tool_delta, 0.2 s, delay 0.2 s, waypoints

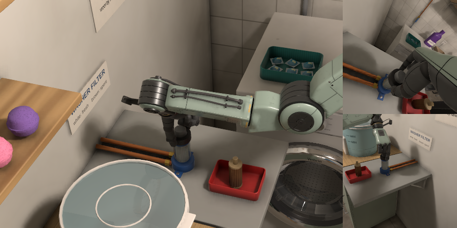R -61 1073 1178, 0 100 0, 51 0 86, 36, tips 19 19 149, 19 93 150, 8 54 75, -14 52 67. Base. Camera 1198, -5 65 76, 100 8 0

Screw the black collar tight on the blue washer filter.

R500500500500500451504t500495500i500504500m500500500r500500500 B500500500
